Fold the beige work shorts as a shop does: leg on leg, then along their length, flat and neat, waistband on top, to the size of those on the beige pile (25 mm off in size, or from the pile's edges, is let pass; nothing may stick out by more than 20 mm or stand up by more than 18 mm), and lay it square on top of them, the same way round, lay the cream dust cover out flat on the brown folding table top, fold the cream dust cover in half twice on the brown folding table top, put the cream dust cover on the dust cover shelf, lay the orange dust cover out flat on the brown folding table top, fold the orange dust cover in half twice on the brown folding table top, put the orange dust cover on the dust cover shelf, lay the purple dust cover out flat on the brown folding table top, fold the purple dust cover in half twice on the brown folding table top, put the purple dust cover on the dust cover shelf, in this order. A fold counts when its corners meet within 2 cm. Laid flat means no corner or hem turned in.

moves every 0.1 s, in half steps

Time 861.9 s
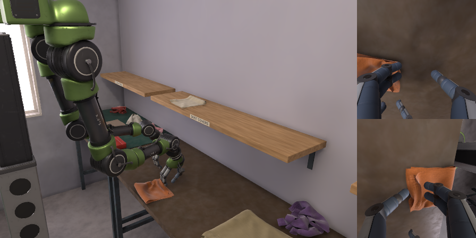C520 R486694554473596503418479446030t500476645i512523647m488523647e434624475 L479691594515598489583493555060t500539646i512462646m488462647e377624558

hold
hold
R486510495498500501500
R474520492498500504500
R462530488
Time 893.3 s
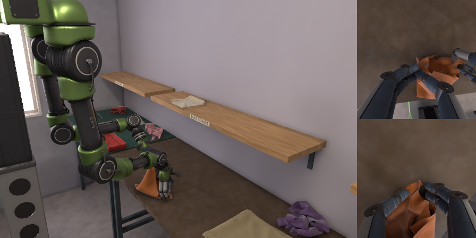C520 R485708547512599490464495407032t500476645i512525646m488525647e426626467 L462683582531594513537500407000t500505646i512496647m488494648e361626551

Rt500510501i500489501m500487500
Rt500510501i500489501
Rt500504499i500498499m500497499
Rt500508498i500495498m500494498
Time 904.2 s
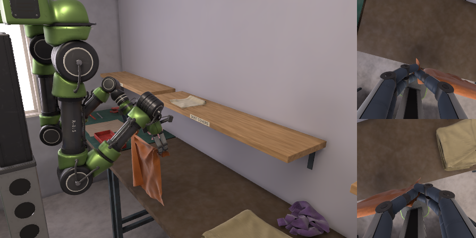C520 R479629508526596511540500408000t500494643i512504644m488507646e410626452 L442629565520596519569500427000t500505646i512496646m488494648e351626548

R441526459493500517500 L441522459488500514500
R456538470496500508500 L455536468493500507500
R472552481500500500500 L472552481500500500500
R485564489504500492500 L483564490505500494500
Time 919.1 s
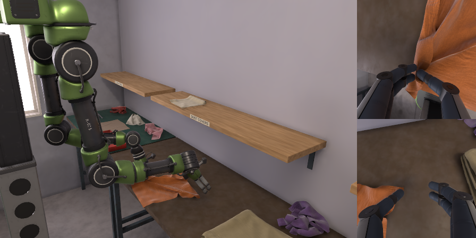C520 R525685529546585526548500412051t500466645i512533647m488533647e430626463 L450698572498592539554534423000t500509644i512492645m488491646e358626550

hold
hold
hold
L497510500
L496518501t500503501i500495501m500496500
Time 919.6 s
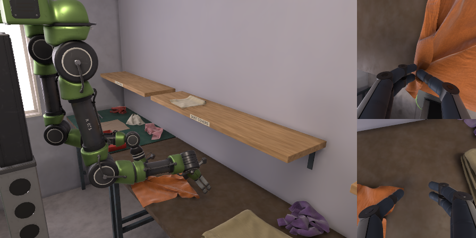C520 R525685529546585526548500412051t500466645i512533647m488533647e430626463 L450699572498592539554534423000t500509644i512492645m488491646e357626550

L496526501t500516502i500484502m500485501
L497528502t500524501i500478501m500479500
Li500480500m500480500
L497510502t500512500
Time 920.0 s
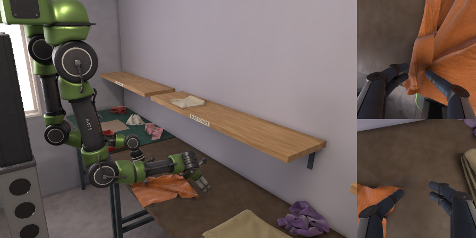C520 R525685529546585526548500412051t500466645i512533647m488533647e430626463 L449703572497592539554535423039t500530645i512473647m488473647e358626550

hold
L497498502
hold
hold
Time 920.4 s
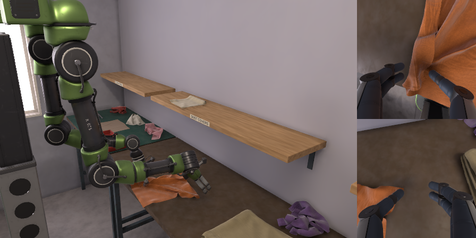C520 R525685529546585526548500412051t500466645i512533647m488533647e430626463 L449703572498592539554534423050t500534646i512467646m488467646e358626550

hold
R476492490496504505500 L500476500496510495500
R452488481494506512500 L500454500493518490500
R428484473492510516500 L502436499491526487500
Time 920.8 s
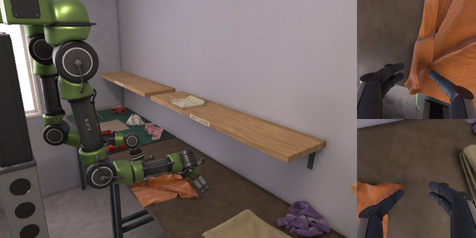C520 R521685528544587523547500411051t500466645i512533647m488533647e428626462 L450699573502593537550531419050t500534646i512467646m488467646e356626550

R419482470491510519500 L500430500489528485500
R418482468491510519500 L503428500488530484500
R420482469491510519500 L504432502489530485500
R420488482492512516500 L512446499495534489500
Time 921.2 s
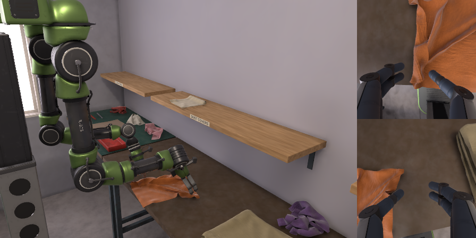C520 R508682523536592517541500409051t500466645i512533647m488533647e420626458 L450688572515594530539523411050t500534646i512467646m488467646e352626548

R416494497495514514500 L519466496501538494500
R413498509495514511500 L523480494504542499500
R412498515497516510500 L526486491506542501500
R410498516497514510500 L526488491506544501500
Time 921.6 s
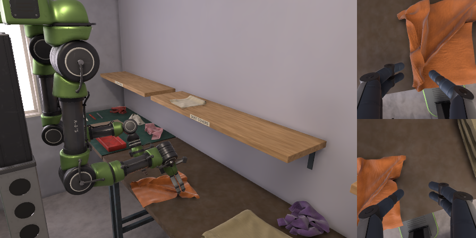C520 R495682524532594512534500406051t500466645i512533647m488533647e412626453 L454685572523593528518524405050t500534646i512467646m488467646e355626549

R409498517500516510500 L525490490506544501500
R407498515500514510500 L527490490506544501500
R407498515499514508500 L527490490506542501500
R409498514497514510500 L527490490507542500500
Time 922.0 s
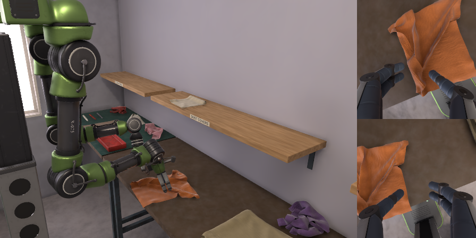C520 R481682527528596508526501403051t500466645i512533647m488533647e407625447 L459684570529593525495527404050t500534646i512467646m488467646e359626550

R409498517497516510500 L526490491507544500500
R409498517498516511500 L526490491508544501500
R409498517500516510500 L526488491507544503500
R410500519500514510500 L526488491507542503500
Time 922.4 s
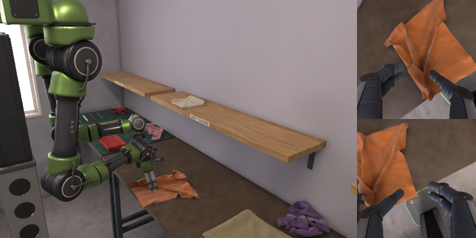C520 R466681529523597505518500402051t500466645i512533647m488533647e406624440 L463682569534592521473531409050t500534646i512467646m488467646e365626552

R410500519499514508500 L526488491506542501500
R411500517499514508500 L526490491506544501500
R415498515499514508500 L526490491506542501500
R438498510500510507500 L517492493506530501500
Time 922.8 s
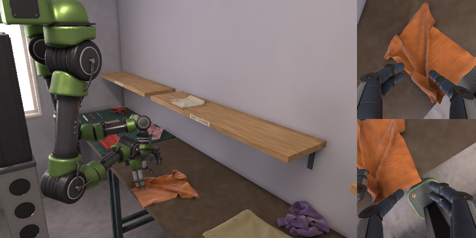C520 R453682532519598502510500401051t500466645i512533647m488533647e409623435 L468681567538591516453534419050t500534646i512467646m488467646e370626553

R462498505
hold
hold
hold
hold
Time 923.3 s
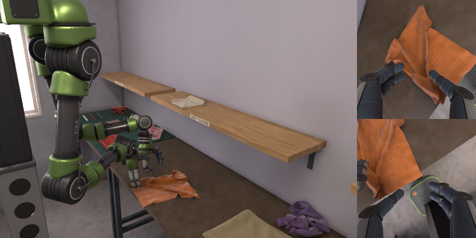C520 R450681533518598502508501400051t500466645i512533647m488533647e410623433 L469680567538591515449534421050t500534646i512467646m488467646e372625553

B501499500
B506494500
B516483500
B527472500
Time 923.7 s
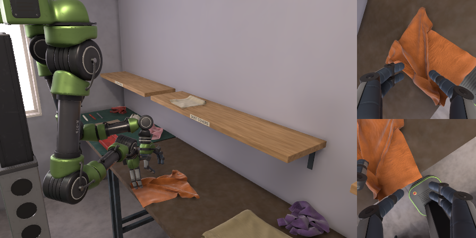C520 R453681532518598502508500400051t500466645i512533647m488533647e415623433 L471680566539591515449535421050t500534646i512467646m488467646e376625552

B535465500
B538463500
B535465500
L497500502 B527472500
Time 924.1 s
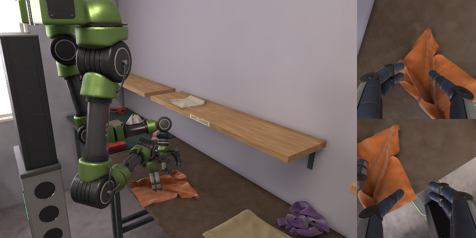C520 R476682527517599502508501400051t500466645i512533647m488533647e435623428 L495681561538591515449534421050t500534646i512467646m488467646e397625548

B517483500
R484494502499500498500
hold
hold
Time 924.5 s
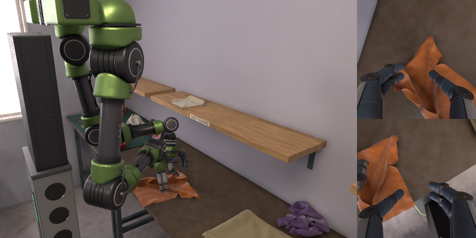C520 R481681526517598502509500400051t500466645i512533647m488533647e442623427 L499680560538591515449534421050t500534646i512467646m488467646e402626546

hold
hold
hold
hold
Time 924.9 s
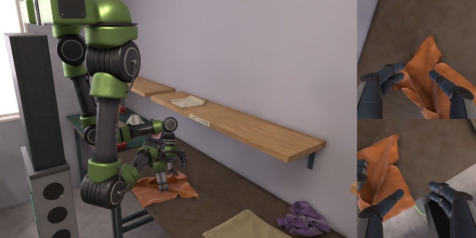C520 R481682526517598502508500400051t500466645i512533647m488533647e441623427 L500680560538591515449534421050t500534646i512467646m488467646e403625547

hold
hold
hold
hold
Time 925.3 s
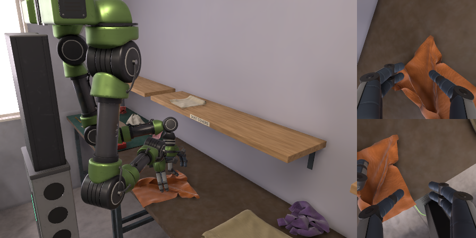C520 R481681526517598502508500400051t500466645i512533647m488533647e441623427 L499680560538591515449534421050t500534646i512467646m488467646e403625547

hold
hold
hold
R497506500e500508500 L497506500e500508500
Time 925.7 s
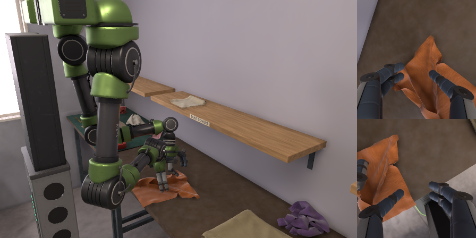C520 R481682526517598502508500400051t500466645i512533647m488533647e441623427 L500680560538591515449534421050t500534646i512467646m488467646e403625547

R497518500e500520500 L497518500e500520500
R497530500e500532500 L497530500e500532500
R499530498e500532500 L499530498e500532500
R499520498 L499520498
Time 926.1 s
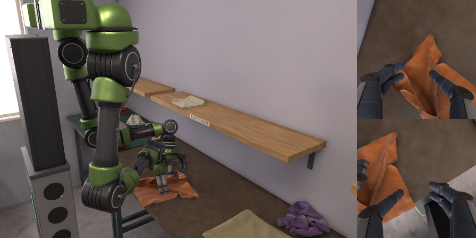C520 R481685526517598502508500400051t500466645i512533647m488533647e441626427 L499684560538591515449534421050t500534646i512467646m488467646e403629547

hold
hold
hold
R496502501t500501500i500499500m500499500 L499502498500502500500t500499500
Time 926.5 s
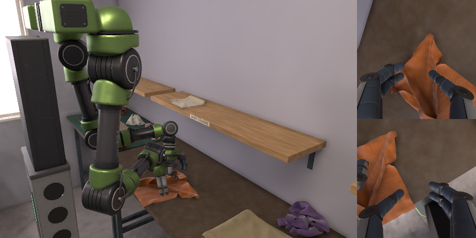C520 R481686526517598502508500400051t500466645i512533647m488533647e441628427 L500685560538591515449534421050t500534646i512467646m488467646e403630547

R484514512504498505500t500502500i500498500m500498500 L510512490500510503500t500497499i500501500m500502500
R469526522510496510500t500507499i500495499m500494499 L521524482499520506500t500493498i500505499m500505499
R456536532513496515500t500503500i500498500m500498500 L533536474501526509500t500497500i500502500m500502500
R450542534515496517500t500508498i500493499m500494499 L537540469501530509500t500493499i500506499m500505499
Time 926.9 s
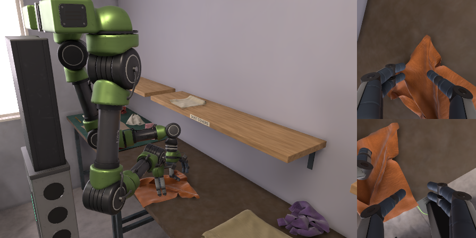C520 R477690529513599505510504401043t500470645i512530646m488529646e442628428 L502688558537592512442533426042t500529645i512470646m488470646e407630547

R449542535516496515500t500498500i500501500m500501500 L538540467500532510500t500502501i500499501m500499501
R449542535516494515500 L537540469500532510500
R453538531509496513500t500496501 L533538471498532514500
R461534528500498510500 L530536476496532518500i500499500
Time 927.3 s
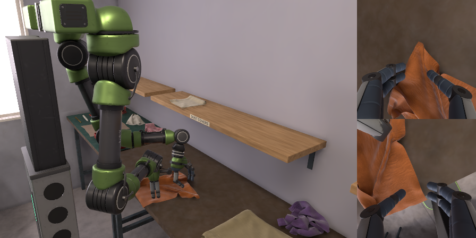C520 R469696535505599513512512401044t500469645i512530646m488529646e444628429 L508695553533594506428529437044t500531645i512470647m488470647e417627548

R466530525493498507500 L528534480495532521500t500501500
R468530523490498507500 L526532481495532524500
R470528524489498505500 L526532481495532524500
R471528521489500505500 L524530482495532524500
